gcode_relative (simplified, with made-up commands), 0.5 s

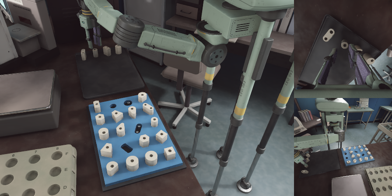R 660 -346 84, 0 0 -100, -84 -54 0, 33. Base. Camera 753 801 659, -23 -73 -64, -95 31 0

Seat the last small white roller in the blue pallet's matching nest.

G91 G1 X-1.6 Y-7.6 Z-10.3 A-0.2 B0.4 C-0.3 S33.3
